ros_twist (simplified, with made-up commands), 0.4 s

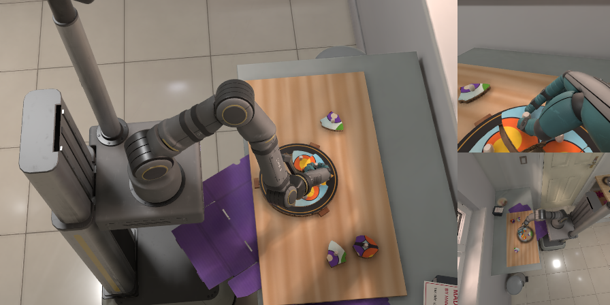R 500 51 839, 7 70 -71, 99 -10 0, 4, tips 13 27 104, 13 49 105, 5 37 59. Base. Camera 247 -712 2503, 0 44 -90, 100 -7 -3

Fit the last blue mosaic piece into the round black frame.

twist: {linear: {x: 0.005, y: 0.010, z: -0.037}, angular: {x: 0.00, y: 0.00, z: 0.11}}
gripper: {position: 0.000}
thumb: {thumb_x: 0.000, thumb_y: 0.000, thumb_z: 0.000}
index: {index_x: 0.000, index_y: 0.000, index_z: 0.000}
middle: {middle_x: 0.000, middle_y: 0.000, middle_z: 0.000}
cmd_vel: {linear: {x: 0.000, y: 0.000}, angular: {z: 0.000}}
